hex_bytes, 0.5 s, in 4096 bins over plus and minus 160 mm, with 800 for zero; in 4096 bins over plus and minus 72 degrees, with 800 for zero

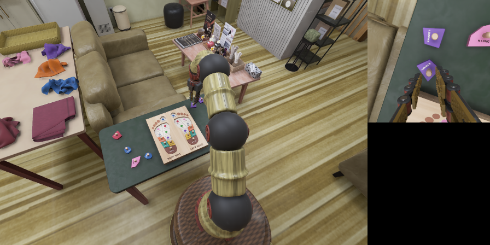R 72 896 799, 0 100 0, 76 0 -65, 28. Base. Camera 967, 0 83 56, 100 0 0

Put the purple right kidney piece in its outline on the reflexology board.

8067FF93C800800800CA6800800800
